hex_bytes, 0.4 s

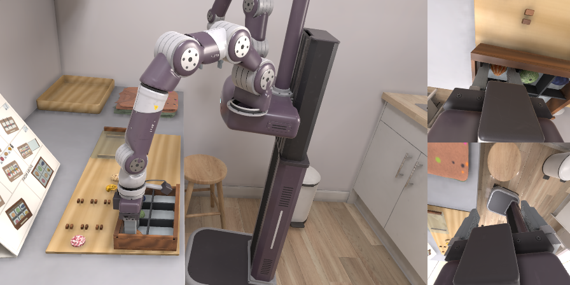R 32 412 1525, 0 100 0, 88 0 48, 94. L -147 653 659, 1 100 -5, -6 5 100, 42. Base. Camera 1488, 6 47 88, 99 -12 0

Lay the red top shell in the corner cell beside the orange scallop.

8008018008008008000008777E25A97E98207FF8E8800800800
